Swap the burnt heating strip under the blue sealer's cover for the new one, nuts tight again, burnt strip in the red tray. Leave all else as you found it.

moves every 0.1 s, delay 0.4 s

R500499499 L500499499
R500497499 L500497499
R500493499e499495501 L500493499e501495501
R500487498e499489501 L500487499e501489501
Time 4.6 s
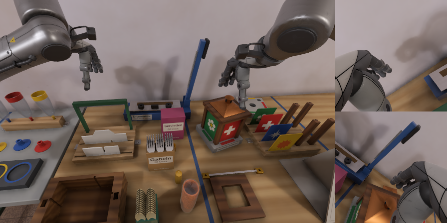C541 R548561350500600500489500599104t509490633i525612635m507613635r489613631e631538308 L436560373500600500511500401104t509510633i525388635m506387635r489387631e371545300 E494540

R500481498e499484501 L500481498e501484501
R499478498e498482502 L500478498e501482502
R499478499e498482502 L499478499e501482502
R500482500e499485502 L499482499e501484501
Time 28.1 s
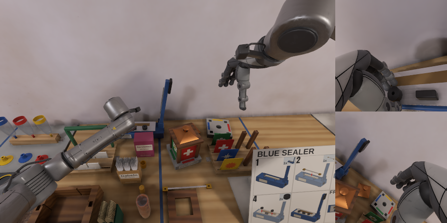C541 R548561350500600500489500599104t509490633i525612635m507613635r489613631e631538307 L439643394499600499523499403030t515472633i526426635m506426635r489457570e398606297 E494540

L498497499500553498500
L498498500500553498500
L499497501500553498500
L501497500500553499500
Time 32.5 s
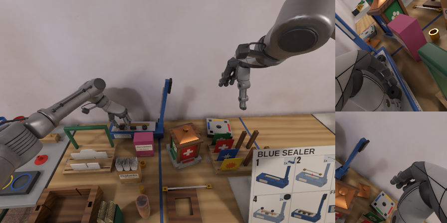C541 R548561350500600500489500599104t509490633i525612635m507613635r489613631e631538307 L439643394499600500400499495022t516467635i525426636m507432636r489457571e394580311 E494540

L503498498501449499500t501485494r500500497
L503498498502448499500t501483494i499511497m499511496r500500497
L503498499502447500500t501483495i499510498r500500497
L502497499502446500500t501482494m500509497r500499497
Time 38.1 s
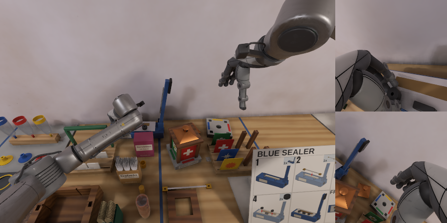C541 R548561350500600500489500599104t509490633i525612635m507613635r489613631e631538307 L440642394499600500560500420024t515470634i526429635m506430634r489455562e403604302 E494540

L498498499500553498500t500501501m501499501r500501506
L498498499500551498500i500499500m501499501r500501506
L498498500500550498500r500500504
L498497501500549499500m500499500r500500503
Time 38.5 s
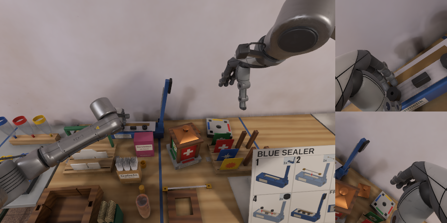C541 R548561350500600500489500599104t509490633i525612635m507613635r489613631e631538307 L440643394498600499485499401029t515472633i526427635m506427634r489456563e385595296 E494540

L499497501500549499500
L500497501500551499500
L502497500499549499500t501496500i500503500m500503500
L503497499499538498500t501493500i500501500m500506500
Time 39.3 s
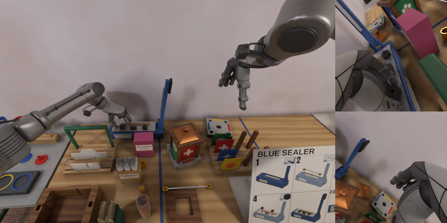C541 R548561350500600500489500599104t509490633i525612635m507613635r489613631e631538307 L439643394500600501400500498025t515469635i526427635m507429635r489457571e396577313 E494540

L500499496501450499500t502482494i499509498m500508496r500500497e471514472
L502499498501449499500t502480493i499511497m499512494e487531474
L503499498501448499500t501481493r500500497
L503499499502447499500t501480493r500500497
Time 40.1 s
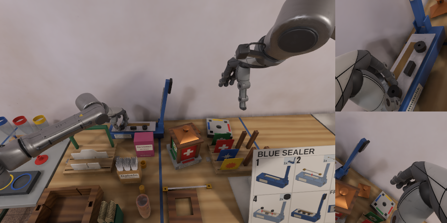C541 R548561350500600500489500599104t509490633i525612635m507613635r489613631e631538307 L439643393500600499464499407018t516465634i526429635m506433634r489457567e382592295 E494540

L502498501501446501500t501479493m500508497r500499497
L501498501500446501500t501478493
L501498501500448501500t501483495i499506499m500506498e557500525
L501498501500459502500t500494498i500502499m500502499r500500501
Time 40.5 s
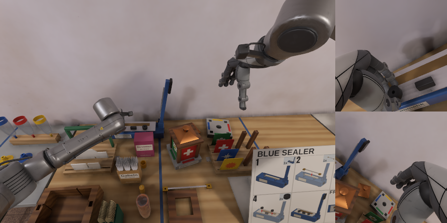C541 R548561350500600500489500599104t509490633i525612635m507613635r489613631e631538308 L439643394501600500550499413018t516466634i526430635m506434634r489455562e397604299 E494540

L501498501500473502500t500500499i500499500m500500499
L500499501500487501500t500500499m500499500
Lt500499500i500499500
Lt500499500i500498500m500499500
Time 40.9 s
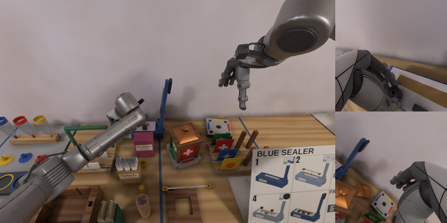C541 R548561350500600500489500599104t509490633i525612635m507613635r489613631e631538308 L439642394501600500590499457019t516467634i526430635m506433635r489455561e417606307 E494540

Lt500501500i500496500m500498499
Lt500503500i500496500m500496499
L499499499500499500500i500498500m500496499
L499499498500503500500t500502500i500501500m500497500r500501501
L499499498500521500500t500502500m500499501r500501505
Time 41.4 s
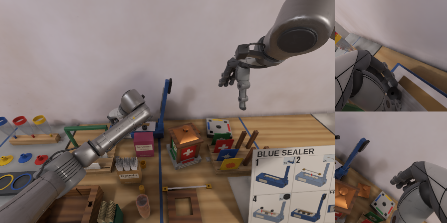C541 R548561350500600500489500599104t509490633i525612635m507613635r489613631e631538307 L439642394500600500595500468024t515469634i526428635m506431635r489455562e422605308 E494540

L499499499500541500500i500501500m500499501r500501506e456502484
L498499498500551499500i500500501r500501506
L498499498500553499500r500500504
L498499498500553499500i500499500r500500503e450487481
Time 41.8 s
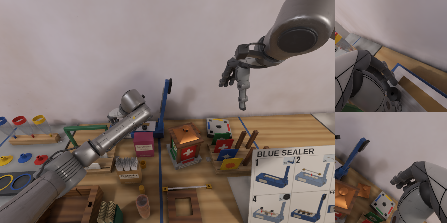C541 R548561350500600500489500599104t509490633i525612635m507613635r489613631e631538307 L439642394500600500593500463029t515472634i526426635m506427634r489456563e418606306 E494540

L499499499500553499500
L499499498500553499500
L499499498500553498500
L498498499500553498500
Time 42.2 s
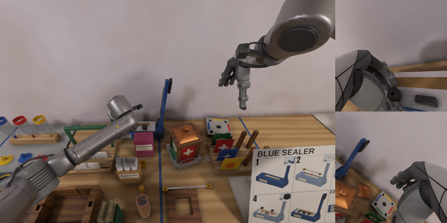C541 R548561350500600500489500599104t509490633i525612635m507613635r489613631e631538307 L440642394499600499544500410031t515473634i526426636m506426635r489456570e397603299 E494540

L498498500500553498500
L498497500500551498500
L498497501500550498500
L500497501500551499500
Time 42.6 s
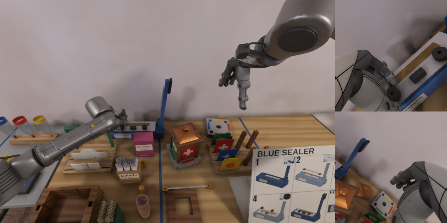C541 R548561350500600500489500599104t509490633i525612635m507613635r489613631e631538307 L439643393498600499469498405031t515473634i526425635m506426635r489456571e382592296 E494540

L502497500500551499500t500498500i500501500m500501500
L502496499499541498500t501495500i500504500m500504500
L502497498499525498500t501492500i500508500m500507500
L500498498500495500500t502490500i500510500m500510500
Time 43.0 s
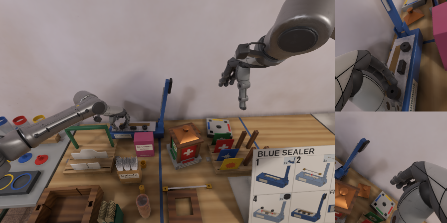C541 R548561350500600500489500599104t509490633i525612635m507613635r489613631e631538307 L438643394498600500412499452031t515473634i526425635m506426635r489456571e386581305 E494540

L499499498500466501500t500498499i499503500m500501500
L498499497500452500500t501490496i498502498m500501498r500500498
L499500497500450499500t502482494i498507497m500505497r500500497
L500499498501450499500t502481494i498510497m500509496r500500497e483523475
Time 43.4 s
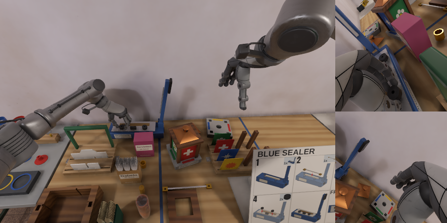C541 R548561350500600500489500599104t509490633i525612635m507613635r489613631e631538307 L439642394500600500400500498022t515469635i526430636m506431635r489456571e394579311 E494540

L501499499501449500500t501482494i498512497m500510496r500500497
L502499500501448500500t501483494r500500497
L501498500502447500500t501482494r500500497
L501498500502447500500t501481494i498510497r500499497
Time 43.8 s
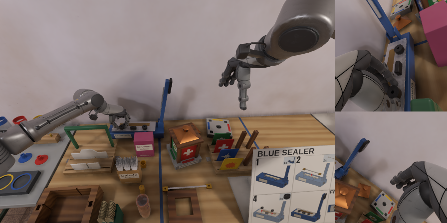C541 R548561350500600500489500599104t509490633i525612635m507613635r489613631e631538307 L439642394499600499423498436019t516465633i526429635m506431635r489456569e381585299 E494540

L501498500501447500500t501481494r500499497
L501498500501447501500t501481494r500499497
L500499500500447501500t501481494e548513520
L500498500500447501500t501481494m500508497r500499498e550504524
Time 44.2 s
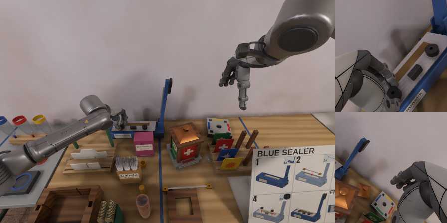C541 R548561350500600500489500599104t509490633i525612635m507613635r489613631e631538308 L439642393500600499489499401018t516466634i526431635m506432635r489456565e387598296 E494540

L500498500500448502500t501483495i498508498m500507498
L500498500500458502500t500493498i499503499m500503499r500499500
L500498500500472501500t500499500i500499500m500499500r500501501
L499499500500501501500t500501500
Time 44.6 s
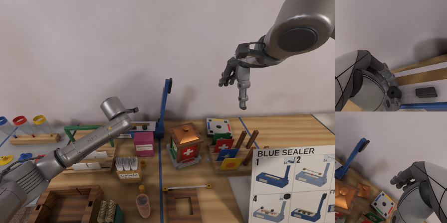C541 R548561350500600500489500599104t509490633i525612635m507613635r489613631e631538307 L439642394502600499561499421018t516466634i526431635m506432634r489455562e405605302 E494540

L499499499500532501500i500499500m500499500e467498490
L498499498500548500500i500499500
L498499498500552500500t500501499i500497500m500498499
L498498499500553500500t500502499i500496500m500497499e451486482
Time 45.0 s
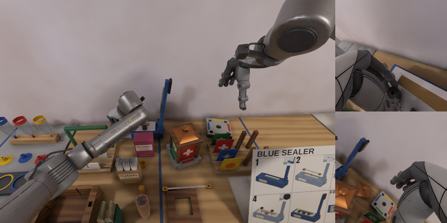C541 R548561350500600500489500599104t509490633i525612635m507613635r489613631e631538307 L439642394501600500592499460021t516468634i526430635m506431635r489455561e416606307 E494540

L499499499500553499500t500502500
L499499499500552498500r500500502
L499499499500552498500t500502501m500499501r500501505e467471494
L498498499500552499500r500501506
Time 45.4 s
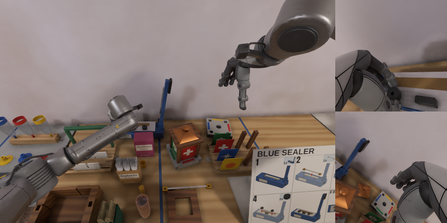C541 R548561350500600500489500599104t509490633i525612635m507613635r489613631e631538307 L440642394499600499546500411025t515470634i526428635m506429635r489455562e396602299 E494540

L498497500500552499500r500501506
L498497500500551498500m501499500r500500504
L498497501500550498500r500500503
L499497501500550499500
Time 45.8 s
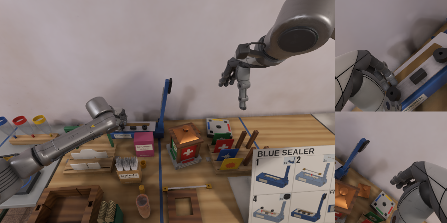C541 R548561350500600500489500599104t509490633i525612635m507613635r489613631e631538307 L440642394499600499471499404030t515472634i526426635m506427635r489456565e382590296 E494540

L501497500500551499500t500498500i500501500
L503497499499543498500t501495500i500501500m500504500
L503497498499530499500t501492500i500501500m500508500
L501497499499502500500t502490500m500510500
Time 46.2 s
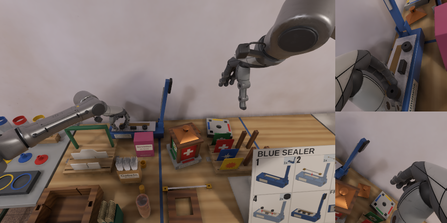C541 R548561350500600500489500599104t509490633i525612635m507613635r489613631e631538307 L438643394498600500414499449031t515473634i526426635m507426635r489457571e384579305 E494540

L499498498499471500500t500499500i500501500m500501500
L498499497500453500500t501491497i499505499m499502498r500500499
L499499496501450500500t501483494i499509498m499507496r500500497
L501499498501451499500t502480493i498511497m499510496e481520474
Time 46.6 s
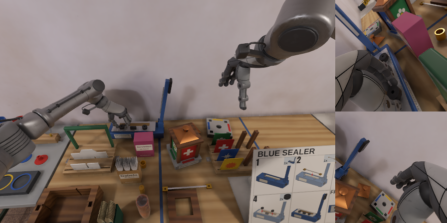C541 R548561350500600500489500599104t509490633i525612635m507613635r489613631e631538307 L439642394500600500400500499024t515469635i526426635m507431635r489457571e394577312 E494540

L503499499501451499500t501483494r500500497
L503498499501449499500t501481493i498511497m500509496r500500497
L502498499502448500500t501481493r500500497e516537492
L502498500502448500500t501481493m500508497r500500497
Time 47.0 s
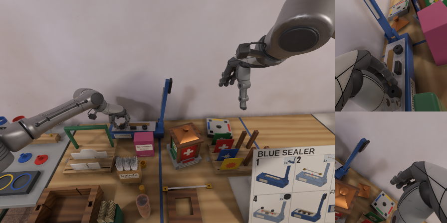C541 R548561350500600500489500599104t509490633i525612635m507613635r489613631e632538307 L439642394499600499421498439019t516464634i526428635m507431635r489457569e381582300 E494540

L502498500501447500500t501480493r500499497
L502498501501447501500t501480493r500499497
L502498501501447501500t501480493r500499497e547515520
L501498501500447501500t501480493r500499498e548505525
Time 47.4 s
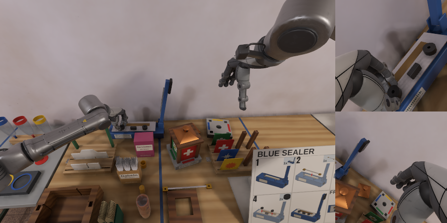C541 R548561350500600500489500599104t509490633i525612635m507613635r489613631e631538307 L439642393500600499492499400018t516465634i525429635m507432634r489456565e385596295 E494540

L501498501500448501500t501479493i499508498
L501498501500455502500t500489497i500504499m500503499
L501498501500467502500t500499500i500499500m500499500r500501501
L500498500500480501500t500500499e523494512
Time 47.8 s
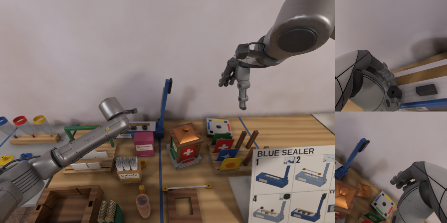C541 R548561350500600500489500599104t509490633i525612635m507613635r489613631e631538308 L439642394501600500557499418018t516466634i525430635m507433634r489455561e403604302 E494540

Lt500500499i500499500m500499500
Li500499500
Lt500499500i500498500m500499500
Lt500502500i500496500m500496499
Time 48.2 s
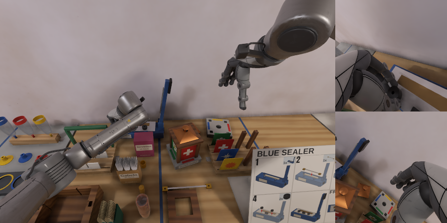C541 R548561350500600500489500599104t509490633i525612635m507613635r489613631e631538308 L439642394500600500592500461021t516468634i525429635m506432635r489455561e417604308 E494540

Li500498500
L499499499500511500500t500502500i499500500m500498500
L499499499500532500500t500502500i500501500m500498501r500500503
L498500498500547500500r500501506
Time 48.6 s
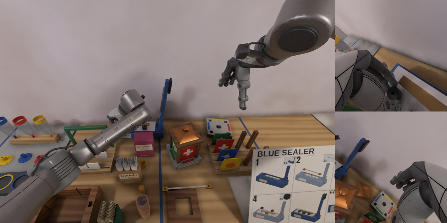C541 R548561350500600500489500599104t509490633i525612635m507613635r489613631e631538307 L439642394500600500594500465025t515469634i525427635m506430635r489456562e418603309 E494540

L497499498500552499500i501499500r500501506e447492480
L498499498500553499500r500500505
L499499498500553499500r500500503
L499499498500553499500r500500502e459477486
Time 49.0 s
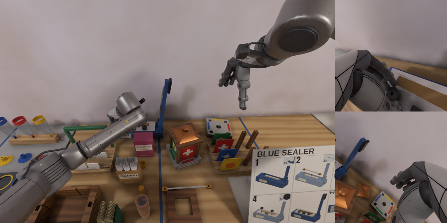C541 R548561350500600500489500599104t509490633i525612635m507613635r489613631e631538307 L439642394499600500573500432029t515472634i525427635m506427635r489456565e406604304 E494540

L499499499500553498500t500501500
L498498499500552498500r500500501
L498498499500551498500
L498498500500549499500
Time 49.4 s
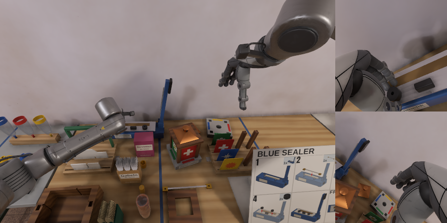C541 R548561350500600500489500599104t509490633i525612635m507613635r489613631e631538307 L440642394498600499504499400030t515472634i526426635m506426635r489457570e387597297 E494540

L498498501500548499500
L499497500500548499500
L501496500499550498500
L502497500499548498500t500499500i500501500m500502500
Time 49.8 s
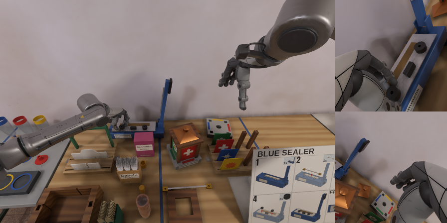C541 R548561350500600500489500599104t509490633i525612635m507613635r489613631e631538307 L439643394498600499435498424031t515473634i526426635m506426635r489457571e380583299 E494540

L503497499500538498500t501496500i500499500m500505500
Lt501492500m500508500
L500498498499490501500t502490500m500510500
L498499497499468501500t500502500m500502500
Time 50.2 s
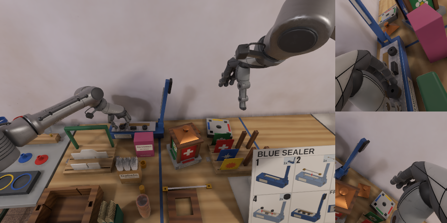C541 R548561350500600500489500599104t509490633i525612635m507613635r489613631e631538307 L439642394499600500401500485031t515473634i526426635m506427635r489457571e391577310 E494540

L498499497500458500500t500496499i499503500m500501499
L499499497501459499500t501488496i499507499m500505496r500500497
L501498497501468499500t502481494i499510498m500510495
L502498498501478499500t501483494r500500497e490501492
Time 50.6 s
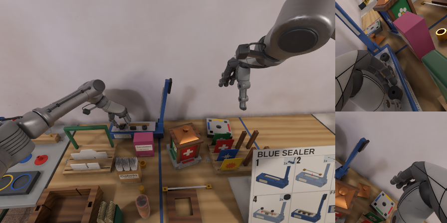C541 R548561350500600500489500599104t509490633i525612635m507613635r489613631e631538307 L439642394499600500402499479023t515468634i526425635m507433636r489457571e390577309 E494540

L502496498501489499500t501483494i499508498m499512495r500500497
L502494498t501482494i499507498m499511496r500500497
Lt501482494r500500497
L502494499500500500500t501482494r500499497
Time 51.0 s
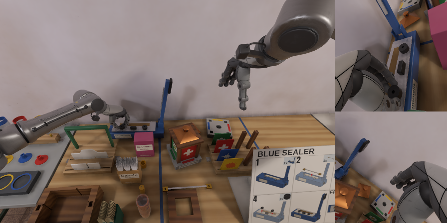C541 R548561350500600500489500599104t509490633i525612635m507613635r489613631e631538307 L439642394499600500423499437018t516465633i525429635m507432635r489457568e380578301 E494540

Lt501482494r500499497
Lt501481494i499508498m500511495r500499497
L501495498t501488497i500505499m500507497r500500499
L501497498t500497499i500501499m500502499r500500501
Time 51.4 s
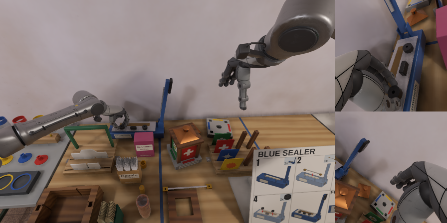C541 R548561350500600500489500599104t509490633i525612635m507613635r489613631e632538307 L439642393500600500424500434018t516466633i525429635m506433635r489456564e380578300 E494540

L501499499500505500500t500501500i500499500m500499500
L501500499500522500500
L500500499500539500500t500501500i500499500m500499500
L501499500500547500500i500499500
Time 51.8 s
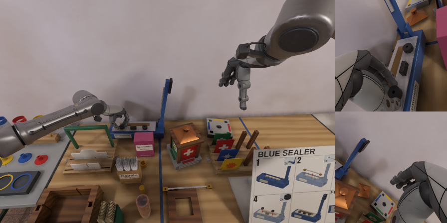C541 R548561350500600500489500599104t509490633i525612635m507613635r489613631e631538307 L439642393500600500424500434019t516466634i525429635m506432636r489456562e380578300 E494540

L501499500500547500500t500498500i500501500m501503499r500501508
L501498498500537500500t501489497i500505499m501507497r500501506
L501498497499520500500t502481494i499508498m500510496r500499501
L500498497499490501500t502479493i499508498m499510496r500500497
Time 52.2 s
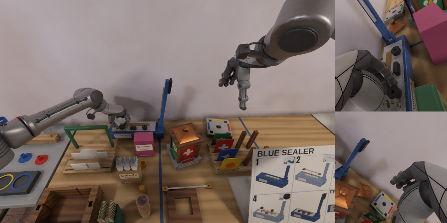C541 R548561350500600500489500599104t509490633i525612635m507613635r489613631e631538307 L439642394500600500403500477023t516468634i525427635m506431636r489455563e389577309 E494540

L499498497500465501500t502480493r500500497
L498498497501453501500t502480494r500500497e455503471
L499498497501451500500t502481494r500499497
L500498497501452499500t501481494r500499497
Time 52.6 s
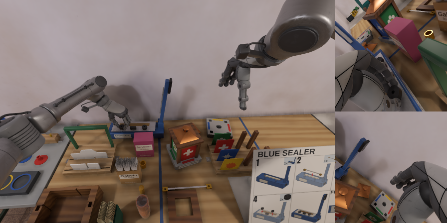C541 R548561350500600500489500599104t509490633i525612635m507613635r489613631e631538306 L439642394500600500400500503018t516466634i525430634m506433635r489456567e397576313 E494540

L501498498501454499500t501482494r500499497
L502498498501454499500t501482494
L503499498502452499500t501482494r500499498
L503499498502451500500t501482494
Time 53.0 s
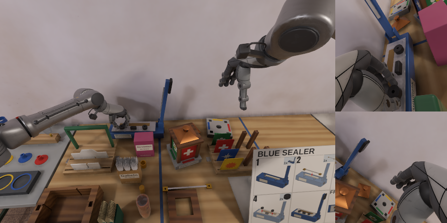C541 R548561350500600500489500599104t509490633i525612635m507613635r489613631e631538307 L439642394499600499421498439018t516465634i525429635m506433635r489455563e381576302 E494540

L502498499502452500500t501482494
L502499500502452500500t501482494
L502498500502453500500t501482494
L502498500501463501500t501481493
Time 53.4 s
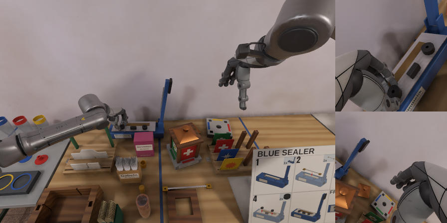C541 R548561350500600500489500599104t509490633i525612635m507613635r489613631e631538307 L439642394500600498478498402018t516465634i525429635m506433635r489454560e381586298 E494540

L502498500501475501500t501481493
L501496501501486501500t501481493
L500494501t501481493
Lt501481494
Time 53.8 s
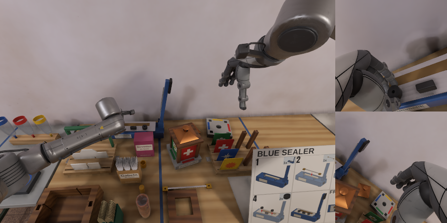C541 R548561350500600500489500599104t509490633i525612635m507613635r489613631e631538308 L439642393501600499541499409018t516466634i525430635m506433635r489454560e392596301 E494540

L501496500t501481494
Lt501481494
Lt501481494
Lt501482494
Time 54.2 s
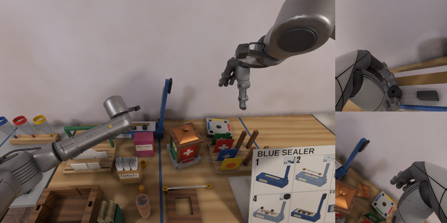C541 R548561350500600500489500599104t509490633i525612635m507613635r489613631e631538307 L439641393500600499552499414018t516465633i525430635m506433635r489454560e395597303 E494540

Lt500482494i499508498
L499500499t500491497i500504499m500504498
L499502499t500499500i499500500m500501500
L499502499501511500500t500501500i500499500m500499500
L499502499500530500500e476490490
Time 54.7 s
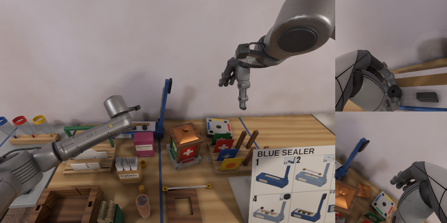C541 R548561350500600500489500599104t509490633i525612635m507613635r489613631e631538307 L439641394500600499552500414018t516465633i525429635m506433635r489454560e395597303 E494540

L499501498500543499500t500501500i500499500m500499500
L498499498500547499500i500499500m500499500
L498499498500548499500t500503500i500497500m500497500e473472494
L499498499500549499500
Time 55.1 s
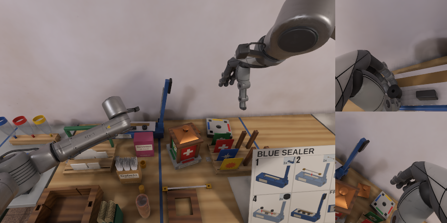C541 R548561350500600500489500599104t509490633i525612635m507613635r489613631e631538307 L439642394499600499526500403021t516467634i526427635m506431635r489454560e391595301 E494540

L498498500500548499500t499503500m500497500r500501502
L498498500500546499500t500503500m500497500r500501506
L498497500500545499500m501498500r500503507
L499497500500545499500i500501500r500502507
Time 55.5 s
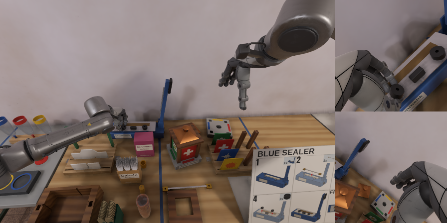C541 R548561350500600500489500599104t509490633i525612635m507613635r489613631e631538307 L440642393499600499465499406026t515469634i525425635m506429635r489454560e380584298 E494540

L500497500500546498500r500501505
L501497499499548498500t500501501
L502497499499545499500t500499501m500503500r500500502
L502497498500534499500t501495500i500504500m500506500
